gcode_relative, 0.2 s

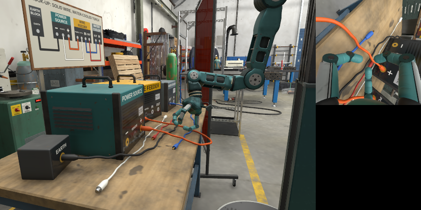R 389 241 64, 30 67 -68, 74 28 61, 31, tips 0 -24 136, 21 12 136, -20 12 136. Base. Camera 116 1028 344, 42 -88 -22, -90 -43 -1

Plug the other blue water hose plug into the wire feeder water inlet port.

G91 G1 X-4.6 Y34.0 Z-10.3 A-2.7 B1.7 C4.5 S31.0
